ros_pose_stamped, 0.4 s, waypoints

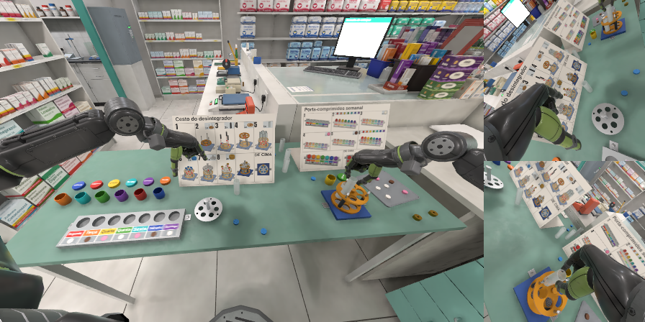R 542 -286 152, 3 1 -100, 70 71 3, 10, tips 15 29 124, 16 64 126, 7 44 63, -11 43 56, -22 42 51. L 453 250 203, 0 0 -100, -82 58 0, 65, tips 15 7 124, 15 -101 125, 6 -43 74, -10 -40 66, -21 -39 59. Base. Camera 106 16 552, 74 14 -65, 19 -98 0
right_pose: {position: {x: 0.5417, y: -0.2859, z: 0.1525}, orientation: {x: 0.380, y: 0.925, z: 0.011, w: 0.009}}
right_gripper: {position: 0.0103}
right_thumb: {thumb_x: 0.0151, thumb_y: 0.0291, thumb_z: 0.1242}
right_index: {index_x: 0.0159, index_y: 0.0642, index_z: 0.1256}
right_middle: {middle_x: 0.0068, middle_y: 0.0445, middle_z: 0.0631}
right_ring: {ring_x: -0.0105, ring_y: 0.0434, ring_z: 0.0560}
right_little: {little_x: -0.0221, little_y: 0.0421, little_z: 0.0506}
left_pose: {position: {x: 0.4532, y: 0.2498, z: 0.2027}, orientation: {x: 0.459, y: -0.888, z: 0.000, w: 0.002}}
left_gripper: {position: 0.0646}
left_thumb: {thumb_x: 0.0150, thumb_y: 0.0074, thumb_z: 0.1242}
left_index: {index_x: 0.0150, index_y: -0.1014, index_z: 0.1251}
left_middle: {middle_x: 0.0064, middle_y: -0.0431, middle_z: 0.0745}
left_ring: {ring_x: -0.0098, ring_y: -0.0402, ring_z: 0.0659}
left_little: {little_x: -0.0213, little_y: -0.0388, little_z: 0.0594}
base: {forward: 0.0000, left: 0.0000, turn_left: 0.000}

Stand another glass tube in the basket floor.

right_pose: {position: {x: 0.5420, y: -0.2861, z: 0.1416}, orientation: {x: 0.380, y: 0.925, z: 0.006, w: 0.004}}
right_gripper: {position: 0.0000}
right_thumb: {thumb_x: 0.0161, thumb_y: 0.0372, thumb_z: 0.1222}
right_index: {index_x: 0.0170, index_y: 0.0554, index_z: 0.1234}
right_middle: {middle_x: 0.0068, middle_y: 0.0445, middle_z: 0.0644}
right_ring: {ring_x: -0.0107, ring_y: 0.0436, ring_z: 0.0558}
right_little: {little_x: -0.0217, little_y: 0.0421, little_z: 0.0504}
left_pose: {position: {x: 0.4533, y: 0.2497, z: 0.2026}, orientation: {x: 0.458, y: -0.889, z: -0.001, w: 0.001}}
left_gripper: {position: 0.0639}
left_thumb: {thumb_x: 0.0150, thumb_y: 0.0072, thumb_z: 0.1243}
left_index: {index_x: 0.0150, index_y: -0.1022, index_z: 0.1245}
left_middle: {middle_x: 0.0064, middle_y: -0.0431, middle_z: 0.0746}
left_ring: {ring_x: -0.0098, ring_y: -0.0402, ring_z: 0.0660}
left_little: {little_x: -0.0206, little_y: -0.0389, little_z: 0.0595}
base: {forward: -0.0003, left: 0.0001, turn_left: 0.000}
